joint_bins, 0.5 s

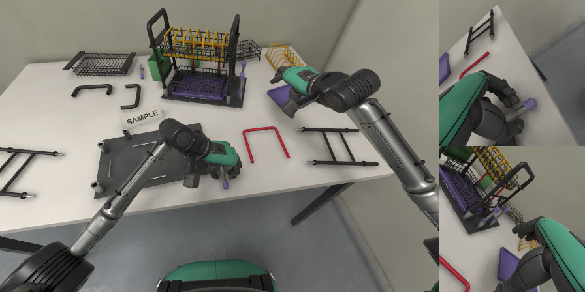R joints 25 41 -16 121 26 -62 15, 569 -217 161, 40 -5 -91, 88 31 37, 96, tips 15 -12 123, 21 106 124, 4 106 125, -13 107 122, -28 104 102. L joints 26 15 -38 108 46 -82 -35, 399 -35 18, 0 0 -100, -15 99 0, 25, tips 15 -27 124, 24 -67 126, 6 -67 125, -10 -40 66, -22 -39 60. Torso joints 223. Base. Head -3 45. Camera 144 -5 504, 60 -4 -80, -5 -100 1

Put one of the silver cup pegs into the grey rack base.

128 128 128 128 128 128 128 255 128 128 128 128 128 128 128 128 128 128 128 128 128 128 128 127 128 128 126 128 130 127 41 128 124 128 128 133 128 128 132 128 128 128 128 128 128 128 128 128 128 128 128 128
